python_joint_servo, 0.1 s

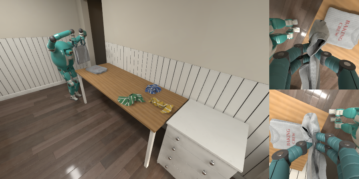R joints 123 53 -74 86 120 -106 -114, 417 -100 1238, 0 0 -100, -100 2 0, 3, tips 0 -10 144, 12 10 146, -12 10 145. L joints 127 53 -79 85 -57 103 62, 422 91 1240, 0 -1 -100, 100 -1 0, 1, tips 0 8 143, 12 -10 146, -12 -10 146. Torso joints 485. Base. Camera 2004 -1667 1666, -26 81 -52, 94 33 5
right.servo_j([2.145, 0.926, -1.286, 1.509, 2.099, -1.846, -1.982])
right.gripper.move(0.003)
right.move_thumb(0.000, -0.010, 0.144)
right.move_index(0.012, 0.010, 0.146)
right.move_middle(-0.012, 0.010, 0.145)
left.servo_j([2.209, 0.918, -1.386, 1.480, -0.994, 1.792, 1.090])
left.gripper.move(0.001)
left.move_thumb(0.000, 0.008, 0.143)
left.move_index(0.012, -0.010, 0.146)
left.move_middle(-0.012, -0.010, 0.146)
torso.move(0.485)
base.move(0.000, 0.000, 0.000)

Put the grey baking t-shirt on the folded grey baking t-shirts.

right.servo_j([2.145, 0.921, -1.287, 1.503, 2.098, -1.848, -1.983])
right.gripper.move(0.000)
right.move_thumb(0.000, 0.004, 0.137)
right.move_index(0.012, -0.003, 0.141)
right.move_middle(-0.012, -0.002, 0.140)
left.servo_j([2.208, 0.918, -1.386, 1.477, -0.995, 1.793, 1.085])
left.gripper.move(0.000)
left.move_thumb(0.000, -0.005, 0.136)
left.move_index(0.012, 0.002, 0.141)
left.move_middle(-0.012, 0.002, 0.140)
base.move(0.019, 0.027, -0.026)
